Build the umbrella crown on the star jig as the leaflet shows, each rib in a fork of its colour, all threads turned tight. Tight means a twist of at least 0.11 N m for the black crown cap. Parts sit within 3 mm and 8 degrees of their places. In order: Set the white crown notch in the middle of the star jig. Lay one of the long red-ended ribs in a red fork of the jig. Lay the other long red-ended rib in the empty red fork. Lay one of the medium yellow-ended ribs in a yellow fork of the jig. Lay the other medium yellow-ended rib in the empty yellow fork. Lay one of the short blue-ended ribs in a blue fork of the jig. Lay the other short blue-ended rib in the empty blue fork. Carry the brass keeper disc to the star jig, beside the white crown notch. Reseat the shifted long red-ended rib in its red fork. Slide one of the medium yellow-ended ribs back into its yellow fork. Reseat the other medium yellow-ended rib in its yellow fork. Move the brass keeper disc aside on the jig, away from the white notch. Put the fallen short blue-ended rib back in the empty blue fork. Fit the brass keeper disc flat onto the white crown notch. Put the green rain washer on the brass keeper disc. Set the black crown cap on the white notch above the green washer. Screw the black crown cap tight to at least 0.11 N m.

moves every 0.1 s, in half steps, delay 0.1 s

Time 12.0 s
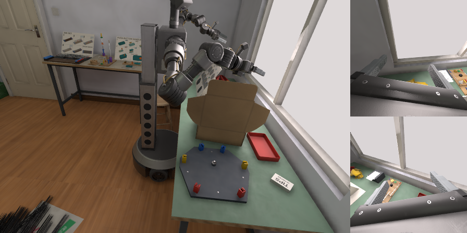C531 R604562470586536536545479413110e503579431 L617551672592534482474521406110e520511737

hold
R500496500 L500496500
R500486500e500486500 L500486500e500486500
R500472500e500472500 L500472500e500472500
R500460500e500460500 L500458500e500460500
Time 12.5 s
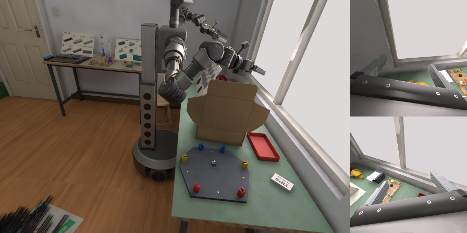C531 R604559470586536536545479413110e503576431 L617548672592534482474521406110e520508737

R499452501e501452499 L499450501e497454497
R499450501e501452499 L500450500e496452499
R500456500e501456499 L500456500e499456499
R500458500e500460500 L500460500e500460500
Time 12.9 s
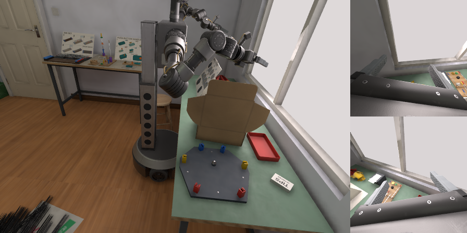C531 R604549470586536536545479413110e503566430 L617538672592534482474521406110e519499736

R500458500e500458500 L500458500e500460500
R500458500e500458500 L500458500e500458500
R500458500e500458500 L500458500e500458500
R500458500e500460500 L500460500e500458500
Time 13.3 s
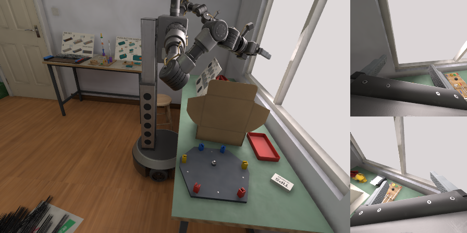C531 R604540470586536536545479413110e503557430 L617529672592534482474521406110e519490736

R500460500e500462500 L500462500e500460500
R500462500e499462501 L500462500e501462501
R500460500e499458501 L500458500e500458500
R500458500e500458500 L500458500e500458500
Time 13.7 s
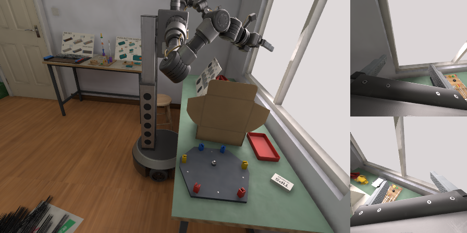C531 R604532470586536536545479413110e503549430 L617520672592534482474521406110e519481736

R500462500e500462500 L500462500e501462501
R500472500e497472503 L500472500e504470504
R500486500e496484504 L500484500e504482504
hold
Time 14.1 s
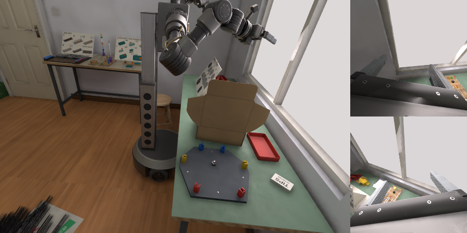C531 R604526470586536536545479413110e503543431 L617514672592534482474521406110e520475737

hold
R500498500
hold
R500498500500500500460
R510520510499510496460
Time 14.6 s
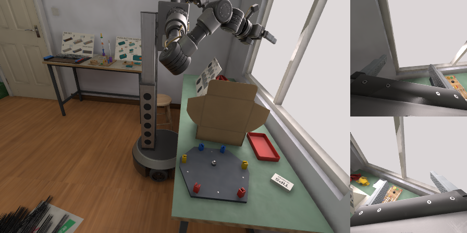C531 R604526470586536536545479413110e503542431 L617514672592534482474521406110e520475737

R523548525498524490460
R534574531498530493460
R543586525499528501464
R550592523499522513500 L500500500
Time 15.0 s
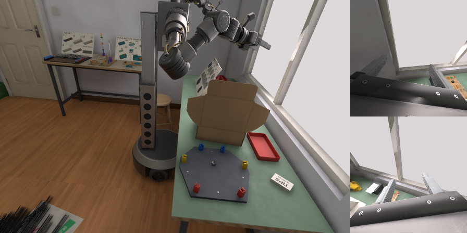C531 R610537475592533522530476408057e504550433 L617514672592534482474521406110e520475737

R548592525499518521500e561478495
R544582529499514527500e583480497
R537566533500512525500e592472503
R530554532500510525500e593474510
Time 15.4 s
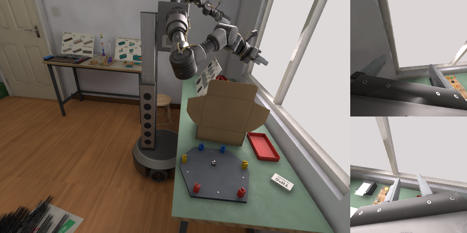C531 R619555480588546510522480405043e519546433 L617514672592534482474521406110e520475737

R526552534500510525500
R525550541502510527500
R523550548503510525500e610498542
R523548551503508525500e598462534
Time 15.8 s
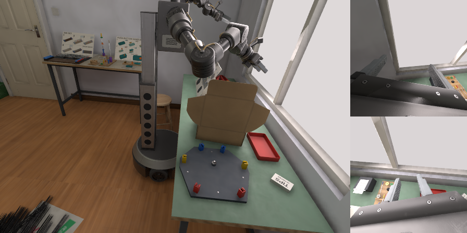C531 R625565488579561504517484403043e541545440 L617514672592534482474521406110e520475737

R522554555502510527500e594442527
R521562565502512527500e601438542
R518568573503512525500e598452557
R517578580503512523500e594464567
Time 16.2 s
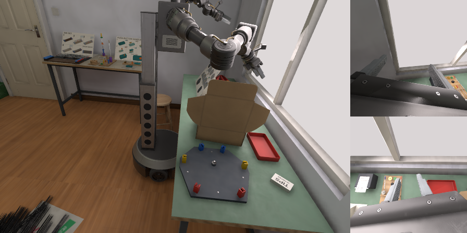C531 R630578500567574500512489401043e561534449 L617514672592534482474521406110e520475737

R513586585503512520500e587474574
R508592586503510514500e577482575
R503592583504510510500e568486577
R497596581504508504500e553514577
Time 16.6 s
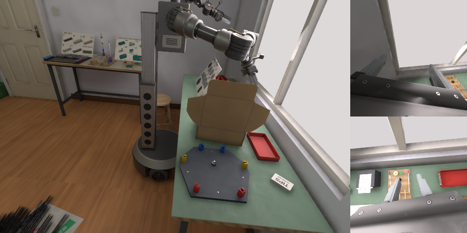C531 R633595518557582497505493400043e578530465 L617514672592534482474521406110e520475737

R494594581504506499500e538544573
R488598581504504496500e521572568
R487598579506504494500e505588561
R483596575506504491500
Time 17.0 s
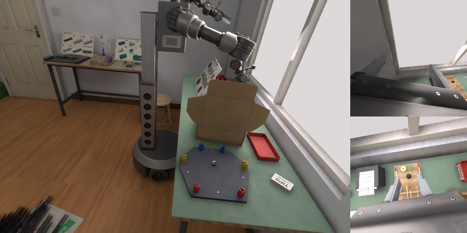C531 R632616535558581496500496400043e584543479 L617514672592534482474521406110e520475737

R481592571504502490500
R482590558504500490500
R488582541504500493500
R493562521
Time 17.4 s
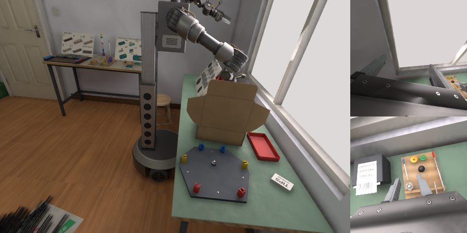C531 R629635548563578497498498400043e582556489 L617514672592534482474521406110e520475737

R496540507
R497518500
R497506500
hold
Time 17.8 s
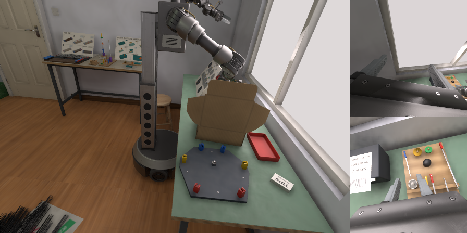C531 R629642550564577498498499400043e582558490 L617514672592534482474521406110e520475737

hold
R497518494500500497500
R494534489499498496500
R494540489
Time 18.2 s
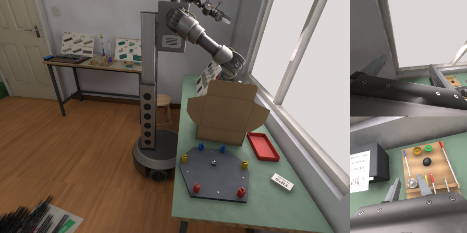C531 R628646549565576498498499400043e582558491 L617514672592534482474521406110e520475737

R497536494
R499526499
R499516501
hold
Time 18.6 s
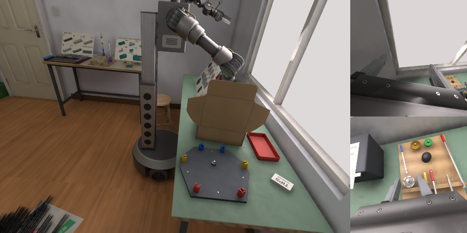C531 R628651548565576498499499400043e581560493 L617514672592534482474521406110e520475737

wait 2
R500500500500500500460
R500500500500500500460
R500500500500500500460
R500500500500500500461
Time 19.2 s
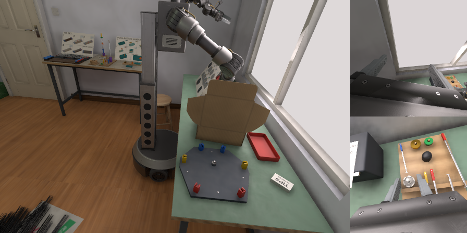C531 R628652549565576498499499400032e581560493 L617514672592534482474521406110e520475737

hold
hold
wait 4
R500486500
R500468497
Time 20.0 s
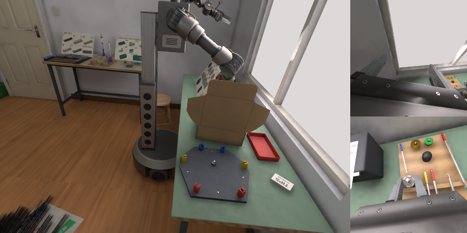C531 R628651549565576498499499400029e581560492 L617514672592534482474521406110e520475737

R507448490e505476477
R514434480499502501500e505470469
R528428457497502503500
R536428434496502504500
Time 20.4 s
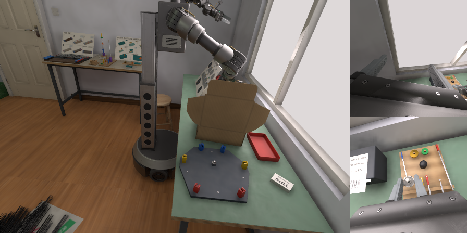C531 R630638544564577497498498400029e582554486 L617514672592534482474520406110e520475737

R540428416
R535428406
R531426399499502501500
R527424398
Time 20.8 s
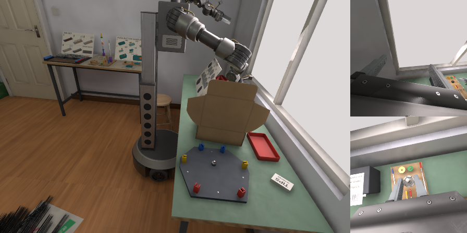C531 R638623525563577496497497400029e579542470 L617514672592534482474521406110e520475737

R524426395501502501500
R521428395501504501500e458440428
R518428395501504501500e455440434
R517430394500504500500e451448441
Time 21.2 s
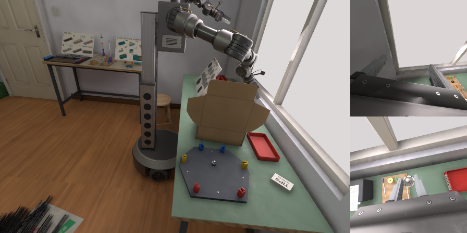C531 R642607503562578495495497400029e570529455 L617514672592534482474521406110e520475737

R514432391500506500500e447454443
R513432390501506499500e444456448
R513434389503508500500e447460454
R511436388501508501500
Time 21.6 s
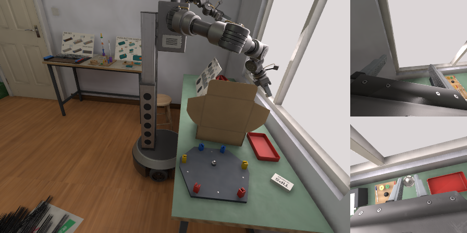C531 R645593480562578493491499400029e558520444 L617514672592534482474521406110e520475737

R508440388500510500500
R507444384500510500500
R504450384501510499500
R500456380500512500500
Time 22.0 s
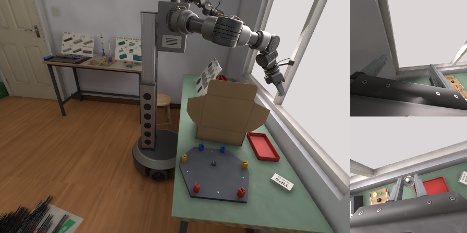C531 R646581456561578490484500401029e549515438 L617514672592534482474521406110e520475737

R495464378500514500500
R493472376500516500500
R485486374500516500500
R478498379500516500500
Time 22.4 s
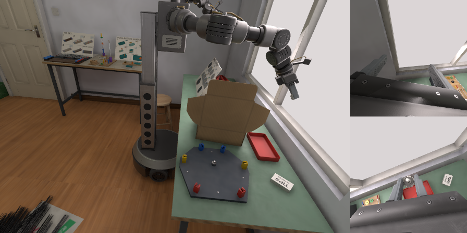C531 R644576430560579484474500404029e543513435 L617514672592534482474521406110e520475737

R467516384499518499500
R460532392497516497500e467508485
R449550400497514497500e463512486
R442558413499512499500
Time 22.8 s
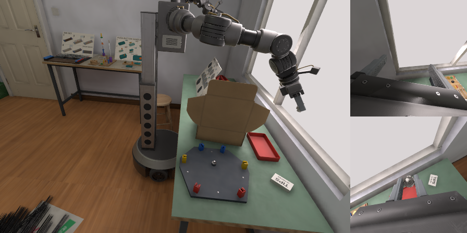C531 R636582408558578477463500407029e536515432 L617514672592534482474521406110e520475737

R430570426499510499500
R424578437499508496500
R416580452
R410580460499502499500
